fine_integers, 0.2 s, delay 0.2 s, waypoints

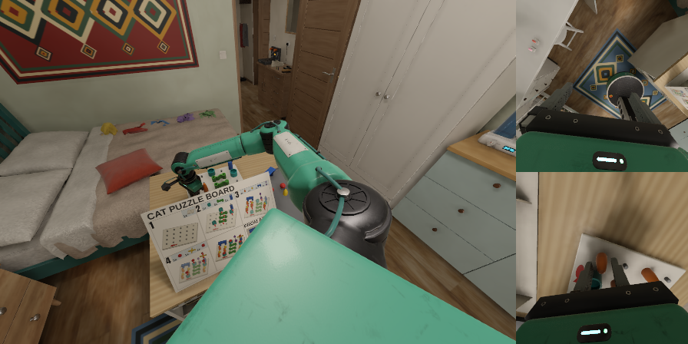R 632 -317 54, 0 1 -100, 100 -1 0, 35. L 519 461 447, 0 0 -100, 0 -100 0, 110. Base. Head -55 43. Camera 103 -68 695, 42 -60 -68, -82 -57 0
63166,-31698,5419,-22305,-22100,-92,3497,51905,46082,44672,31400,0,-37,11000,0,0,0,-9613,7509

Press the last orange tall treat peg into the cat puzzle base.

61796,-34041,10820,-22201,-22139,-148,3497,51855,46123,44676,31403,-1,-16,11000,-2,2,-1,-9606,7509
